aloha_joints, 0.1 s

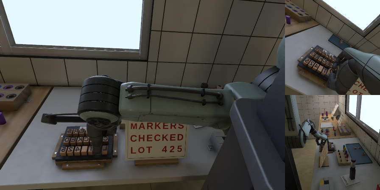R joints -106 -8 101 -34 -90 91, 86 373 61, -7 5 -100, 96 28 -5, 7, tips 23 37 129, 24 72 131, 8 54 76, -13 52 68. Torso joints 767. Base. Camera -239 199 470, 83 14 -54, 22 -97 8
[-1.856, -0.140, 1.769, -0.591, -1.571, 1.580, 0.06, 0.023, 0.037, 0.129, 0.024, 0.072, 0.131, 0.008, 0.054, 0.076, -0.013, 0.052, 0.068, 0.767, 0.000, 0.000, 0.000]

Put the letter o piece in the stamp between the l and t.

[-1.859, -0.139, 1.760, -0.597, -1.568, 1.575, 0.00, 0.024, 0.046, 0.126, 0.025, 0.065, 0.128, 0.008, 0.054, 0.077, -0.013, 0.052, 0.068, 0.767, 0.000, 0.000, 0.000]
